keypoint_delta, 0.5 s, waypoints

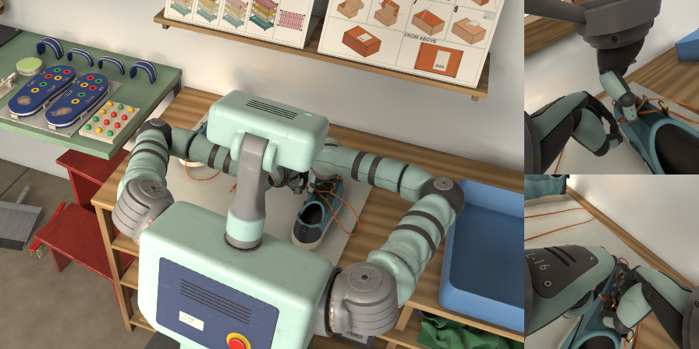R 189 1019 994, -22 97 -12, 42 21 88, 5, tips 15 26 90, 15 52 92, 5 36 62. L 167 1021 1005, 40 92 6, -39 22 -90, 0, tips 15 -32 90, 16 -43 92, 6 -38 53. Base. Camera 1123, 4 70 72, 100 -5 0

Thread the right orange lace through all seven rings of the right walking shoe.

R498505500502500504497498495t500505500i501495500m500501500 L500500500498501496502499504t501494497i501506497m500500501 B500500500
